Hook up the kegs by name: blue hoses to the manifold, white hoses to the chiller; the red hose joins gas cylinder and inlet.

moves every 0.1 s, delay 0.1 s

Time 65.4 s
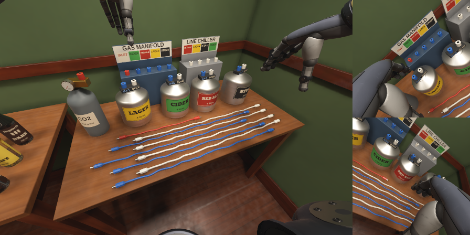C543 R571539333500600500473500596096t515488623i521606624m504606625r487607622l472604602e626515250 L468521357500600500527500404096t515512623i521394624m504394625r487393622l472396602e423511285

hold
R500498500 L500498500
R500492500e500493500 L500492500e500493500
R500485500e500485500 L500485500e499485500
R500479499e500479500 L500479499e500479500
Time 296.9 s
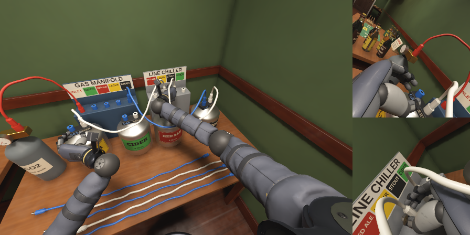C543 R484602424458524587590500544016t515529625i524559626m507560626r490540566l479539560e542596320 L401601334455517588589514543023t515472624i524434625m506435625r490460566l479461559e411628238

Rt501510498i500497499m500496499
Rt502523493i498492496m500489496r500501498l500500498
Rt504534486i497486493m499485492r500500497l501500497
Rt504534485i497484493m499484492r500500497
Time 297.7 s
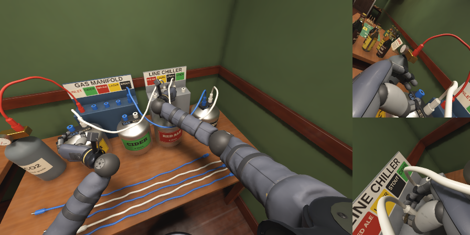C543 R484602424458524587590500544011t516532624i525557625m509559625r490540561l479540555e542596320 L401601334455517588589514543023t515472624i524434625m506435625r490460566l479461559e411627238

hold
Rm496483491r500501498l500501498
hold
R501500500
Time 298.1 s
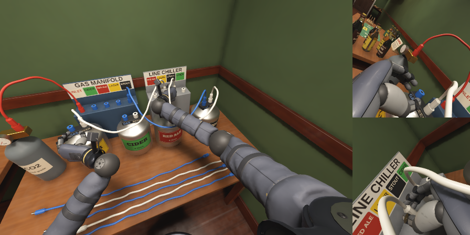C543 R484602424458524587590500544011t516533624i525557625m507559625r490540558l479540553e542596320 L401601334455517588589514543023t515472624i524434625m506435625r490460566l479461559e411627238

Rr499501499l500501499
Rt506537482i495482492m502480490
R499504499501500500500t507545474i494477489m502476486l500501499
R498507499502500501500t507546472i494476488m500475485r500501499
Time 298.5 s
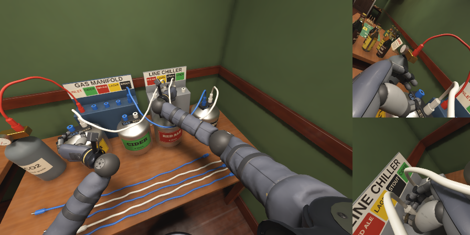C543 R484601424458524587590500544010t515533624i525557625m506559625r490542557l478542552e542596320 L401601334455517588589514543023t515472624i524434625m506435625r490460566l479461559e411627238

R498510499502500501500i494475487
R497513499r500501499
R497514499
R497516500m498474484
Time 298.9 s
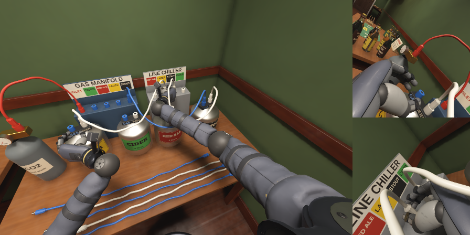C543 R483602424458520588590499543010t516535623i524558626m506560625r490543556l478542551e541597320 L401601334455517588589514543023t515472624i524434625m506435625r490460566l479461559e411628239

R497516500m498475485
hold
hold
R497513500497499498500
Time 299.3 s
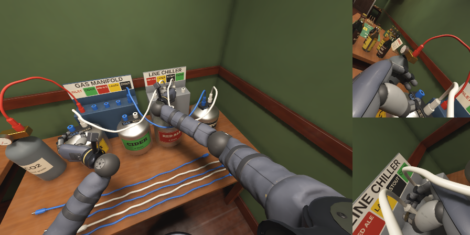C543 R483602425458519589590499543010t516535623i524559626m507561625r490543556l478542551e540597320 L401601334455517588589514543023t515472624i524434625m506435625r490460566l479461559e411628239

R497512500497499496500
R496515500497500497500
R496518500
R497519500
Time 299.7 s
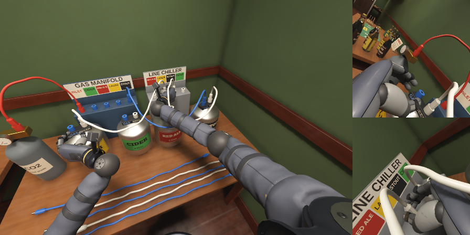C543 R483603424459522588590495543010t516536623i524559626m507561625r490543556l478542551e540597320 L401601334455517588589514543023t515472624i524434625m506435625r490460566l479461559e411628239

R497521501
R497522501
R497522501
hold
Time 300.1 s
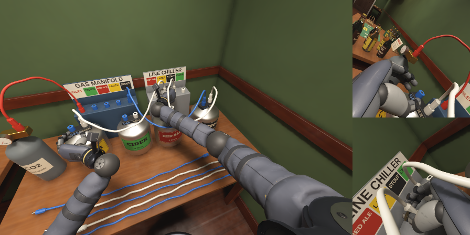C542 R483604425459521588590495543010t517536623i525560626m507561625r490543556l478542551e539597320 L401601334455517588589514543023t515472624i524434625m506435625r490460566l479461559e411628239

hold
hold
R499509500
R500500500e506498502
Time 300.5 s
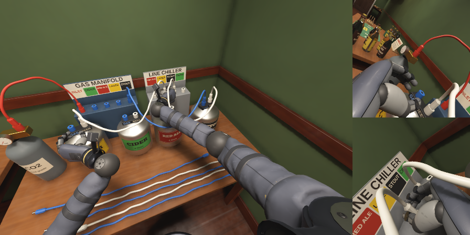C542 R483604425459521588590495543010t517536623i525560626m507561625r490543556l478542551e539597321 L401601334455517588589514543023t515472624i524434625m506435625r490460566l479461559e411628239

R500496500
R499494500
hold
R499495499
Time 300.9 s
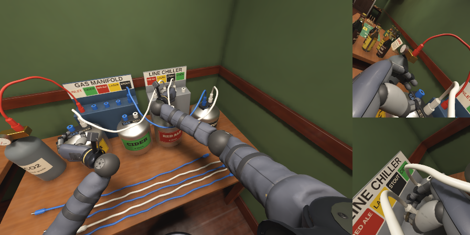C543 R483603424459524588590496543009t514536623i523559626m506561625r490543556l478542551e541596320 L401601334455517588589514543023t515472624i524434625m506435625r490460566l479461559e411627238

hold
Rt509544472i496475487
R500496499t507535482i497481492m499480490
R500495499t502513496i499493498m500493497 L500499498
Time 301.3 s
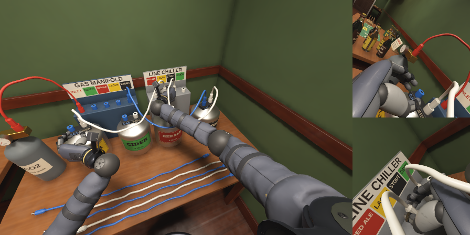C543 R483603424458524588590496544009t513536623i523558625m507561625r490543556l478542551e541596320 L401601334455517587589514543023t515472624i524434625m506435625r490460566l479461559e411627238

R501494498t500499500i500501500m499500500 L501498498
R502491496t501498500i499503500m497502500 L501495496499501500500
R505488491t502497499i500505500m499503499 L501491494497502499500
R510481483t501496499i500505500m499503499 L500483492493504499500
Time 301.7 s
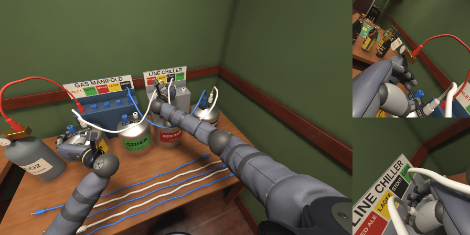C543 R483600423458523588590496544013t513534623i523559625m507563626r490543556l478542551e542596320 L402600333455518588589514543023t515472624i524434625m506435625r490460566l479461559e411627238

R515474477499499500500t501495501i500506500m500503500r500500503l501498503 L498475490490507499500
R520470473496497499500m500501500r500499504l500499503e535502501 L494472490489508498500e482490502
R523470470492494498500i501502500r500498507l500498505e539497502 L491473491488509498500e480487504
R525471468490493497500t501499501r500499504l500499503e539495501 L489477491488509499500e479487502
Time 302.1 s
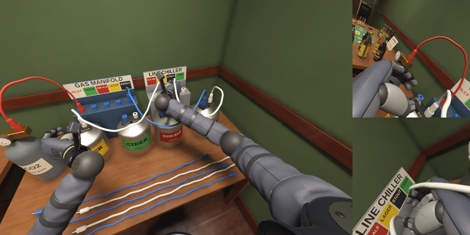C543 R489589414457526586589497546022t514529624i523565625m507566625r490542559l478541553e553598320 L401591330464531588593517532023t515472624i524434625m506435625r490460566l479461559e406625238

R527474468490493496500r500501503e537494500 L487480491488509500500
R528476468490492496500r500500502l501500502e536493498 L485484491488509500500
R529478467490492496500r500500502e536491497 L485487490488509500500
R530481467491492495500e536490496 L485491489488509501500
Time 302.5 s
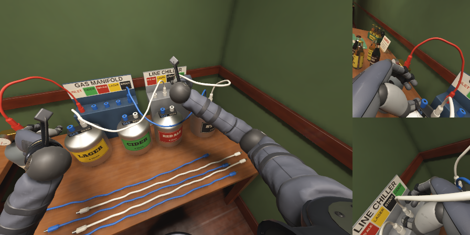C543 R500578400449540576583500555024t515528625i524566625m507566625r490542563l478540557e569595320 L396583326477547585597520515023t515472624i524434625m506435625r490460566l479461559e397618238

R531483467491491495500r500499501l500500502e536489494 L485495488488509502500
R532486467491491494500r500499501e535487492 L485498488488510502500
R533489467491491493500r500499501e536487489 L485501487488510502500
R533492467491490493500e538487486 L485505486488509502500
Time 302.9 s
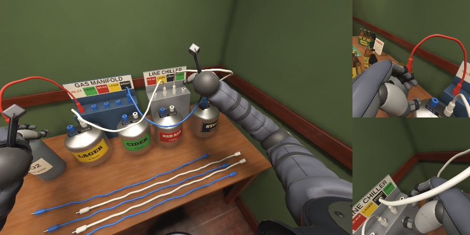C543 R514570385444553564576502565024t515528625i524566625m507566625r490540565l479539559e585590318 L390581320487562578597524497023t515472624i524434625m506435625r490460566l479461559e387612232

R533495467491490492500e538487484 L486508485488509503500
R533500469492490491500e538487480 L486511485489509503500
R532504470493489491500e541486474 L486513484489510503500
R530508471493488490500 L487515484489510504500
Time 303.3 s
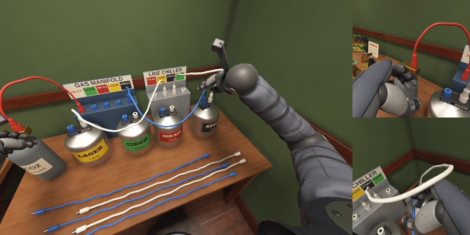C543 R528568370443566548566502576024t515528625i524566625m507566625r490540566l478539560e601584311 L383585314495574567594525479023t515472624i524434625m506435625r490460566l479461559e381606219

R529512473494488490500 L488517483489509505500
R526517476495488490500 L488519483490509505500
R523522479495488489500 L488521484490510504500
R519526481496488488500 L488524484490510505500
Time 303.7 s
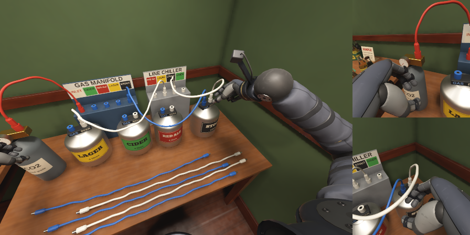C543 R542575357448580530549499587024t515528625i524566625m507566625r490540566l478539560e619577296 L378594305499585553587526459023t515472624i524434625m506435625r490460566l479461559e379601204

R516529484497487488500 L488525484490509505500
R512532487498487489500 L489527484490509505500
R509535488498488489500 L490527484491510506500
R506538491499488488500 L490528485491510506500
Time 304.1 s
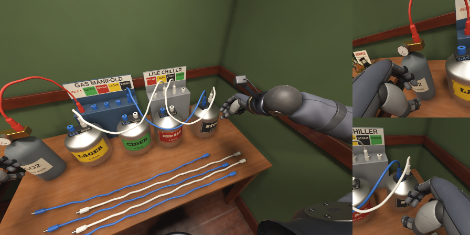C543 R548587350457588519533496594024t515528625i524566625m507566625r490540566l478539560e631560279 L373604298500591541579525444023t515472624i524434625m506435625r490460566l479461559e382601192

R504540494499488488500 L490529486491509506500
R501542496499488489500 L490530487491509506500
R499542498500488489500 L491530487491510506500
R497542499501488489500 L491531488492510506500e503491485
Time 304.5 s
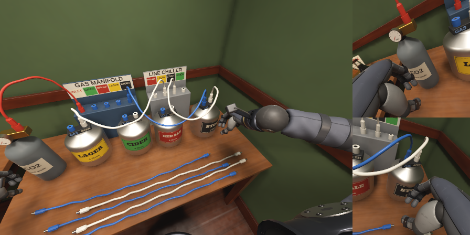C543 R551605346470595511514494599024t515528625i524566625m507566625r490540566l478539560e632556277 L369617291496596528568523430023t515472624i524434625m506435625r490460566l479461559e386600183

R495543500501488489500 L491532489492510506500
R493544501501488489500 L491531490492510506500
R492543502501488489500 L492531491492510507500
R492543503501488489500e487534505 L492531492492510507500
